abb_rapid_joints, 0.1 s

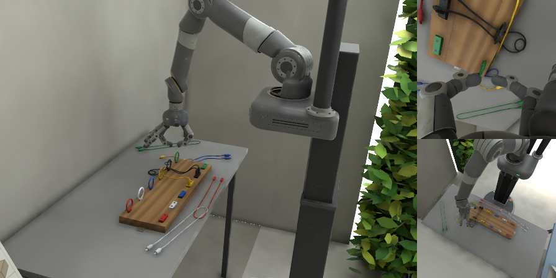R joints 10 58 -13 103 22 26 -72, 545 -181 110, 0 0 -100, 93 37 0, 18, tips 0 -22 158, 30 124 157, 0 19 160, -30 125 157. Torso joints 976. Base. Camera -93 1482 851, 26 -89 -37, -95 -30 6
MoveAbsJ [10.0,57.6,-12.6,103.0,21.7,26.4,-72.1], vmax, fine, tool0;
g_MoveTo 17.7;
Set_thumb [0.0,-21.8,158.1];
Set_index [30.3,124.4,157.2];
Set_middle [0.0,19.2,159.8];
Set_ring [-30.3,124.7,156.6];
Set_torso [976.3];
Set_base [0.0,0.0,0.0];

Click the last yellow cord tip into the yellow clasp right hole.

MoveAbsJ [8.7,59.9,-16.3,99.0,25.7,30.5,-62.5], vmax, fine, tool0;
Set_thumb [0.0,-21.4,158.6];
Set_index [30.3,124.7,157.0];
Set_middle [0.0,19.1,159.7];
Set_ring [-30.3,124.2,157.1];
